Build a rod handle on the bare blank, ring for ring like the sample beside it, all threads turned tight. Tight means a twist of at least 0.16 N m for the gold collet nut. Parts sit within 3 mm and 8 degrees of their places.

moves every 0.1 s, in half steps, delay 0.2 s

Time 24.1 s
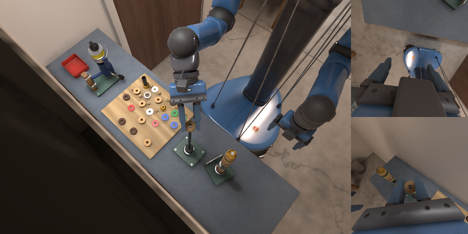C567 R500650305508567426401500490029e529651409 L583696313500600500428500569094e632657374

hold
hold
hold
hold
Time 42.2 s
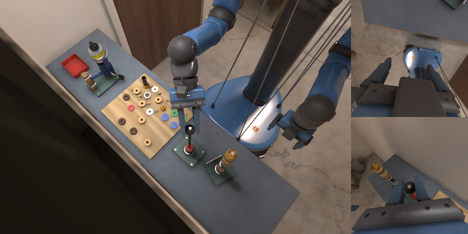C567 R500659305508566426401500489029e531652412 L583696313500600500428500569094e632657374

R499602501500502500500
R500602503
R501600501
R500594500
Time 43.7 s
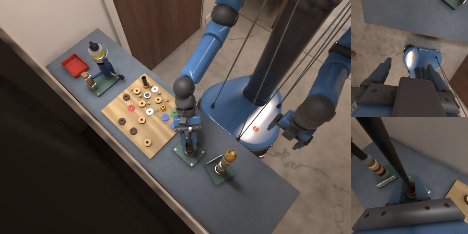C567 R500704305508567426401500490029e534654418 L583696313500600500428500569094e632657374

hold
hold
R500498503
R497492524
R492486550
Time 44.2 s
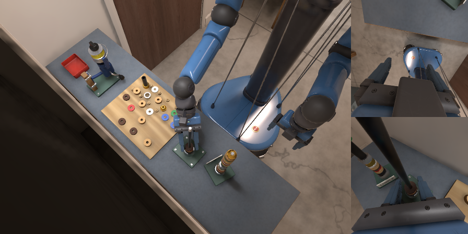C567 R500705305508567426401500490042e534654418 L583696313500600500428500569094e632657374

R466482555500504500500
R431480546500508500500
R408484521500510500500
R394490498500512500500
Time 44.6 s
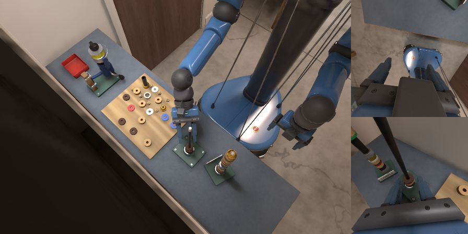C567 R497702313507567426400500491042e536656424 L583696313500600500428500569094e632657374

R388492489501514501500
R391494489501514501500
R405514491500512500500
R421542495500510500500
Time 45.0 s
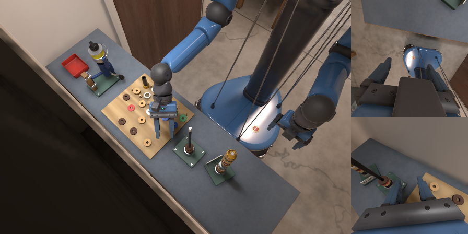C567 R474699315500567425400500500042e528653418 L583696313500600500428500569094e632657374

R453556498
R484556499
R500538500
R501514501
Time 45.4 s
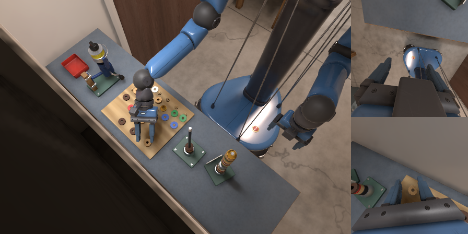C567 R457707314495567426400501507042e516648411 L583696314500600500428500569094e632657374

hold
hold
hold
hold
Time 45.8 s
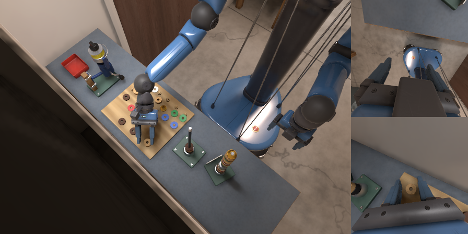C567 R457711314495567426400500507042e515647410 L583696313500600500428500569094e632657374

hold
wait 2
R503500500
hold
hold
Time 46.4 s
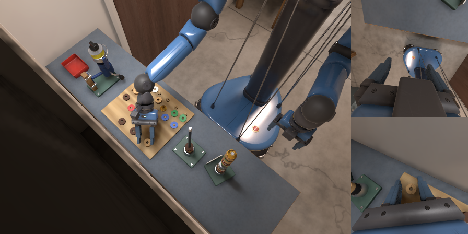C567 R457711314495567426400500507042e515647410 L583696313500600500428500569094e632657374

R501512499
R500526497
R500530497
R500526500
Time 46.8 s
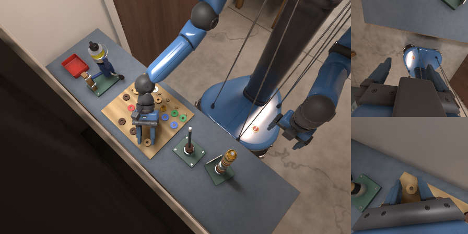C567 R458714314495567426400500507042e515647409 L583696313500600500428500569094e632657374

R501516501
hold
hold
hold
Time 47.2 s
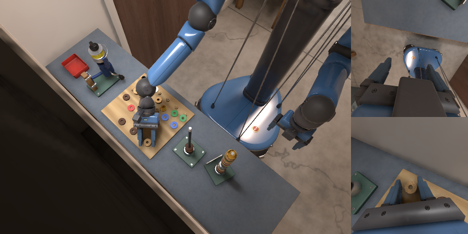C567 R457718313495567426400500507042e513645407 L583696313500600500428500569094e632657374

hold
R500500500500500500484
hold
hold
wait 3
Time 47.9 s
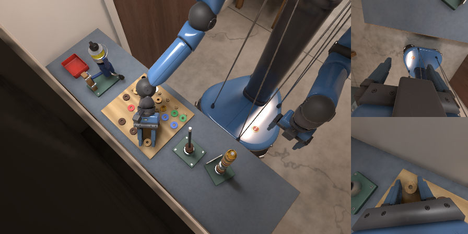C567 R457718313495567426400500507042e513645407 L583696313500600500428500569094e632657374

R500492500
R500482500500500500497
R501466501500500500497
R504444501500500500497
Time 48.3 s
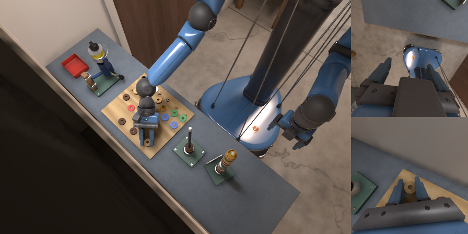C567 R457718313495567426400500507029e513645407 L583696313500600500428500569094e632657374

R515426498500498500497
R531410493500496500497
R542402490500494500497
R548402489500492500497
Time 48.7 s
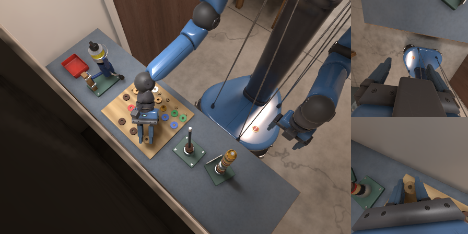C567 R459706313495567426400500506029e518649411 L583696313500600500428500569094e632657374

R550402489499490499497
R549402488499490499497
R549404488500490500497
R550404489500492500497
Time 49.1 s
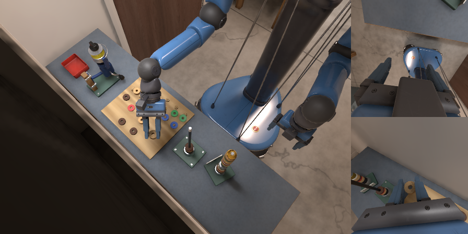C567 R469684311499567426400500501029e523651414 L583696313500600500428500569094e632657374

R550402489499492499497
R550402489499490499497
R557414488500492500500
R571436484500494500500
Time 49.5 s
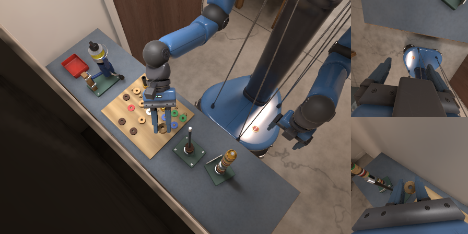C567 R480663309504567426400500495029e525651412 L583696313500600500428500569094e632657374

R577466484500494497497
R566494487500498497497
R542508492500500500497
R517506496500498500497
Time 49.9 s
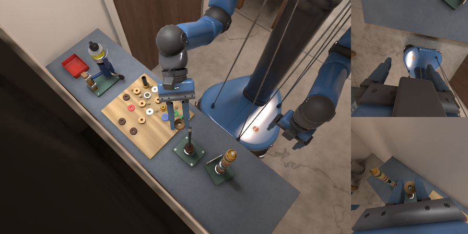C567 R495649306508567426401500490029e527650408 L583696313500600500428500569094e632657374

R503500500500498500497
hold
R500500500
hold
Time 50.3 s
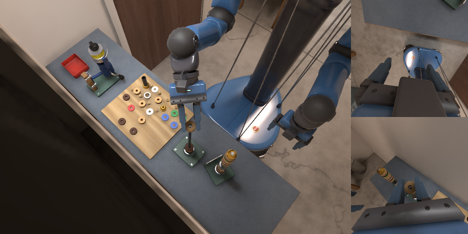C567 R500650305508567426401501489029e529651409 L583696313500600500428500569094e632657374

hold
hold
hold
R499504499
